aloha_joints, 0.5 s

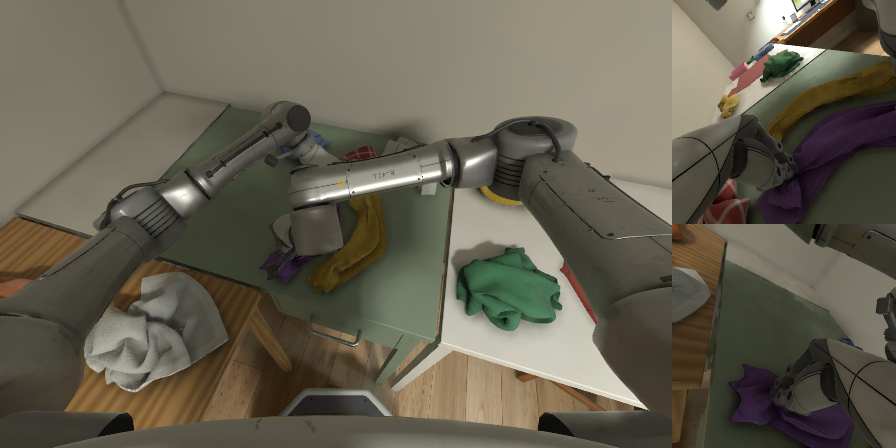R joints 73 24 -83 108 -143 68 -107, 474 107 805, 0 0 -100, 82 58 0, 0, tips 18 49 134, 27 55 136, 6 55 135, -11 51 132. L joints 54 24 -44 78 85 -80 -57, 650 22 806, 0 0 -100, 28 96 0, 0, tips 19 -52 133, 27 -54 136, 5 -51 134, -11 -51 131. Torso joints 700. Base. Head 0 53. Camera 130 0 1389, 59 0 -80, 0 -100 0
[0.937, 0.413, -0.769, 1.355, 1.477, -1.394, -1.003, 0.00, 0.019, -0.052, 0.133, 0.027, -0.054, 0.136, 0.005, -0.051, 0.134, -0.011, -0.051, 0.131, 1.273, 0.426, -1.455, 1.879, -2.497, 1.180, -1.874, 0.00, 0.018, 0.049, 0.134, 0.027, 0.055, 0.136, 0.006, 0.055, 0.135, -0.011, 0.051, 0.132, 0.700, 0.000, 0.000, 0.000, 0.000, 0.930]

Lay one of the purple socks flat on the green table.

[0.938, 0.412, -0.769, 1.334, 1.487, -1.401, -1.036, 0.00, 0.023, -0.084, 0.114, 0.019, -0.032, 0.124, 0.006, -0.043, 0.129, -0.011, -0.052, 0.132, 1.269, 0.415, -1.456, 1.862, -2.502, 1.180, -1.870, 0.00, 0.023, 0.086, 0.113, 0.019, 0.032, 0.125, 0.006, 0.043, 0.129, -0.011, 0.052, 0.131, 0.700, 0.000, 0.000, 0.000, 0.001, 0.931]
